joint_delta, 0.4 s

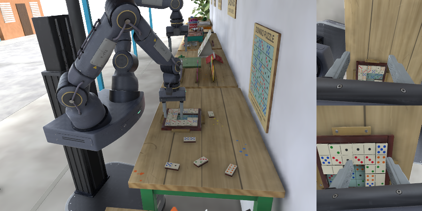R joints -28 49 15 107 -38 46 -35, 357 46 56, -1 0 -100, -96 -27 1, 61. L joints 8 -11 -5 108 -21 79 -88, 297 359 281, 0 0 -100, 98 20 0, 70. Torso joints 397. Base. Camera 660 -826 518, -36 84 -41, 93 36 -8

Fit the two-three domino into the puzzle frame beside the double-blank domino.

R658464522487462523235501 L500499500500500500500500 B500500500
